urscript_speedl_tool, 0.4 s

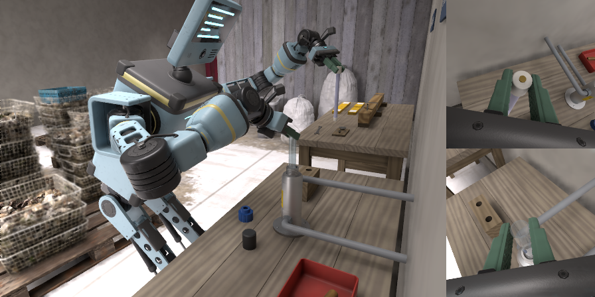R 193 248 856, 71 56 41, 51 -2 -86, 22. L 439 90 1184, 37 58 -73, -89 1 -45, 21. Base. Camera 566, -2 31 95, 100 5 0

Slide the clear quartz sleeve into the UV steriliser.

speedl(in_tool([-0.135, -0.003, 0.095, 0.00, 0.00, 0.00]), a=5) # right
rq_move(218) # right
speedl(in_tool([0.000, 0.000, 0.000, 0.00, 0.00, 0.00]), a=5) # left
rq_move(218) # left
set_base([0.000, 0.000, 0.000])
